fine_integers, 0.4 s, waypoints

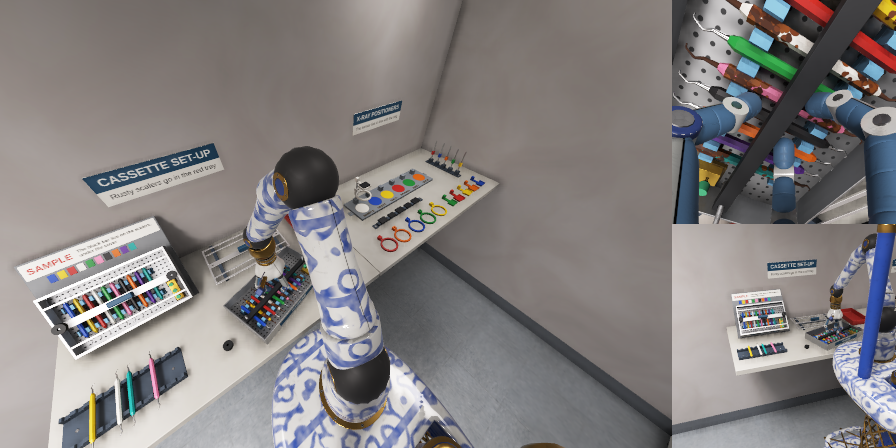R 440 4 38, -3 0 -100, 96 29 -3, 38, tips 0 -28 147, 23 13 147, -23 13 147. Base. Camera 3 99 733, 55 -45 -71, -64 -77 0
43994,444,3750,-18557,-25094,290,3824,0,-2766,14698,2339,1328,14683,-2324,1333,14657,0,0,0

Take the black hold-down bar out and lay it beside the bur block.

44026,442,3743,-18560,-25098,287,2841,0,-2387,14598,2098,1202,14583,-2101,1221,14555,4,0,2
